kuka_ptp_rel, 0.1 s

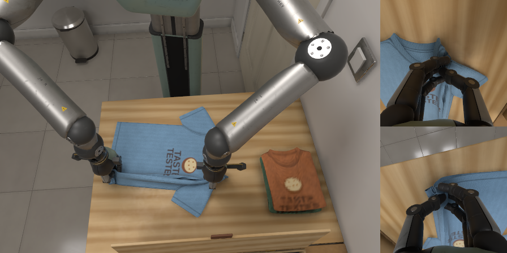R joints 91 15 -127 82 -53 5 -26, 550 -112 39, 0 -1 -100, -100 -9 0, 0, tips 0 -4 141, 23 -2 141, 0 14 147, -23 2 143. L joints 87 37 -120 92 -58 -3 -30, 519 237 39, -1 0 -100, 100 8 -1, 0, tips 0 -1 138, 23 3 141, 0 -12 147, -23 -1 143. Torso joints 836. Base. Camera 791 221 925, -46 -9 -88, -16 99 -2

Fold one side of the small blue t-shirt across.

R: PTP_REL {A1 0.80, A2 0.17, A3 0.36, A4 0.31, A5 -0.62, A6 0.52, A7 0.02}
R: SET_thumb({thumb_x 0.0, thumb_y 1.5, thumb_z 0.4})
L: PTP_REL {A1 0.76, A2 0.03, A3 0.36, A4 0.09, A5 -0.80, A6 0.59, A7 0.07}
L: SET_middle({middle_x 0.0, middle_y 1.7, middle_z -0.2})
